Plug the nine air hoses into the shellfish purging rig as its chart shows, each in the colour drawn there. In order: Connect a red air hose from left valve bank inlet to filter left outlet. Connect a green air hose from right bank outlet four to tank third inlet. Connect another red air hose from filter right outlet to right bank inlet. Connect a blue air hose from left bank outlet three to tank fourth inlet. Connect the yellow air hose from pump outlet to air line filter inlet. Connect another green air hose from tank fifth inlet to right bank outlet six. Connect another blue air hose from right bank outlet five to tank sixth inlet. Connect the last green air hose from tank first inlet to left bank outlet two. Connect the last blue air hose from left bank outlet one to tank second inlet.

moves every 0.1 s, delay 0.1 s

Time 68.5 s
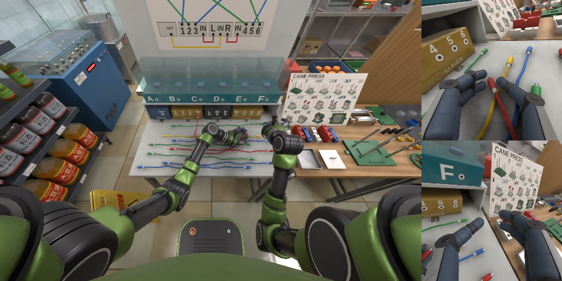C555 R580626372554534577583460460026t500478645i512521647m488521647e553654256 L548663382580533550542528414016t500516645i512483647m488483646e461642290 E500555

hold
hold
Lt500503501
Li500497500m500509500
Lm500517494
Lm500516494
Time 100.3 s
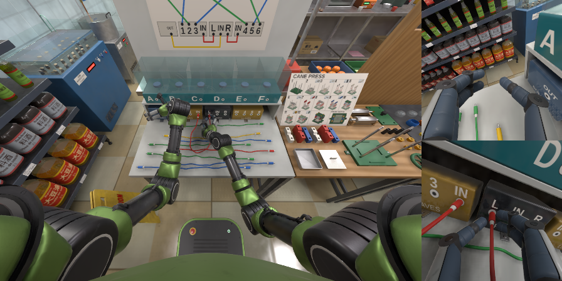C555 R495654405500514599591458506017t500483646i512517647m488515646e543651272 L417631390409541507523537590026t500522646i512479647m488479647e450641295 E500555

hold
Rm500501500
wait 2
Rt500513498i500502500m500485495
hold
Rt500510498i500502500
Rt500509497m500488496
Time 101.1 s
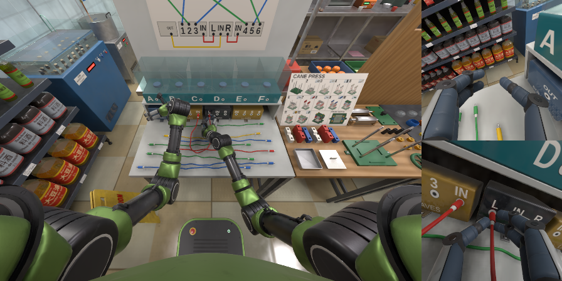C555 R495654405500514599591458506006t500490645i512518647m488509644e543651272 L417631390409541507523537590026t500522646i512479647m488479647e450641294 E500555

Rt500511496m500482492
Rm500481491
Rm500480489
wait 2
R498498500496502500500
R498496501493505501500
R498496503493505506500
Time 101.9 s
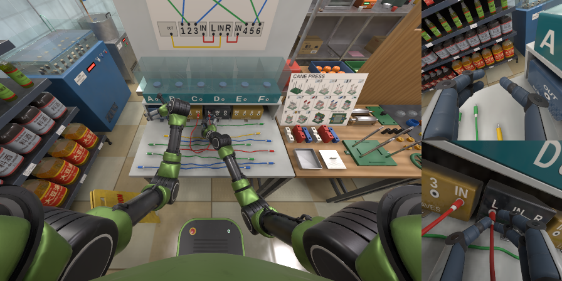C555 R495654405501516599591458505006t500491646i512519647m488508645e543651272 L417631390409541507523537590026t500522646i512479647m488479647e450641295 E500555

R500497505496503510500
R500499509498501505500
R501500513500500496500
R501500518500500492500m500487494
R501499521m500481490
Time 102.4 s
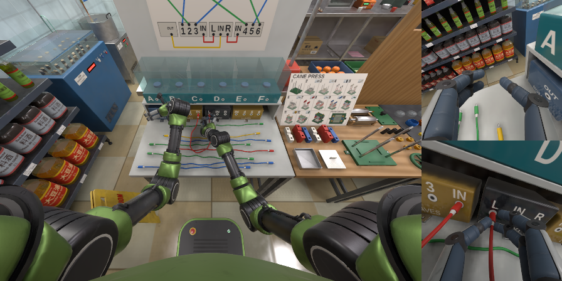C555 R494654407504522598592462504005t500492645i512519647m488508645e541650275 L417631390409541507523537590026t500522646i512479647m488479647e450641296 E500555

R502500518m500480489
R502500516
R502500510
R502500504
R501499498
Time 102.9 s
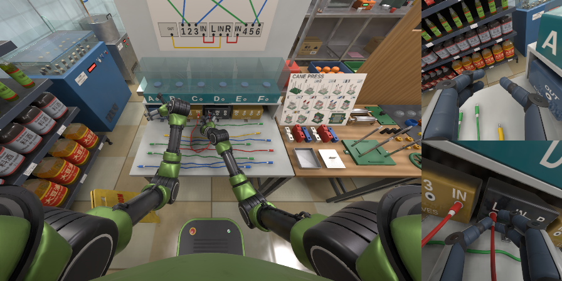C555 R494654409505522597591459505005t500493644i512519647m488510644e540649278 L417631391409541507523537590026t500522646i512479647m488479647e450641296 E500555

R501499494
R501499494
hold
Rt500510496
hold
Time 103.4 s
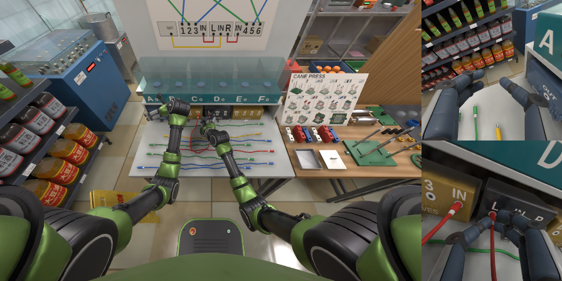C555 R494653406505521598591459504005t500492645i512519647m488508645e541650274 L417631390409541506523537590026t500522646i512479647m488479647e450641294 E500555

hold
hold
R500500499t500494500i500496500m500504501 L502498499
R500500502t500483500i500502500m500516502 L503497499
Rt500482499m500518502 L505496500
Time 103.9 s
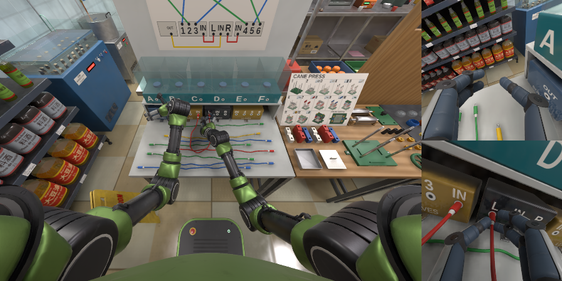C555 R494653406505521598591459504008t500489645i512518647m488509645e541650274 L417631390409541507523537590026t500522646i512479647m488479647e450641294 E500555

R500499501t500489500m500512501 L506497501
R500498498t500499500m500502500 L508498502
R500496494 L510499503
R500491487t500503500 L512500503
R502486480 L513501504
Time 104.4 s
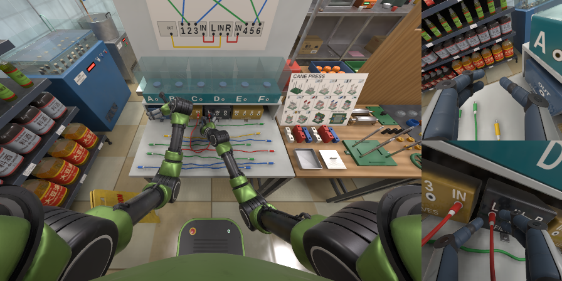C555 R494653406505521598591459504028t500477645i512521647m488522647e541649275 L420630391409541507523537590026t500522646i512479647m488479647e451640296 E500555

R510481475m500499500 L514503505
R520479473500502500500 L515505506
R531479475500508501500 L516508507
R539480478499515501500 L516509507
R545483482499521502500 L516511507
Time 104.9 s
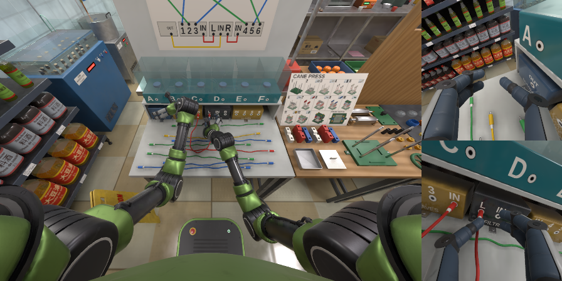C555 R501645397509522597591459500026t500478645i512521647m488521647e544652267 L426633394409541506523537590026t500522646i512479647m488479647e454639298 E500555

R548485485499523502500 L516512506
R552488488499524502500 L515513506
R555490491498524502500 L514514506
R558492494498524502500 L513515506
R559495497498524502500 L512516505
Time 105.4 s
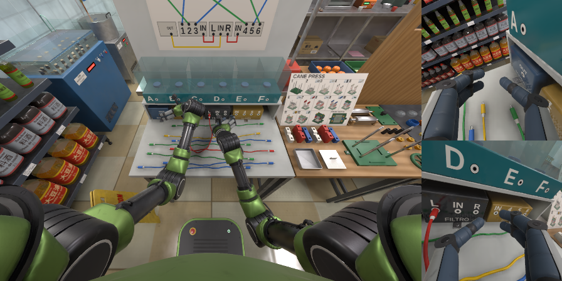C555 R523640391540525588588461472026t500478645i512521647m488521647e546653263 L432638397409541506523537590026t500522646i512479647m488479647e456638299 E500555

R559498499499524502500 L511516504
R559501502498524502500 L510517503
R558503504498524501500 L508516503
R557505507498524501500 L507517502
R554509509498523501500 L506515502
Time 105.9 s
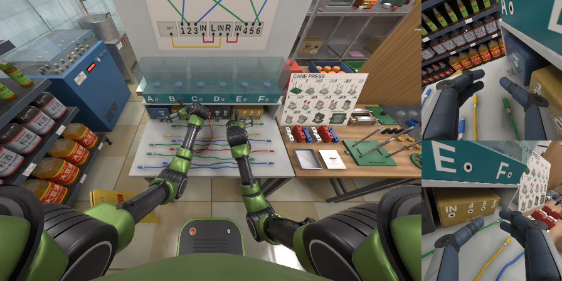C555 R549640391567529569574462444026t500478645i512521647m488521647e547652266 L437645399409541506523537590026t500522646i512479647m488479647e458637299 E500555

R551512511499523502500 L505514501
R546516514499523502500 L504512500
R541518516499523502500 L502511499
R534520518498523502500 L502509499
R527521518498521502500 L501507500
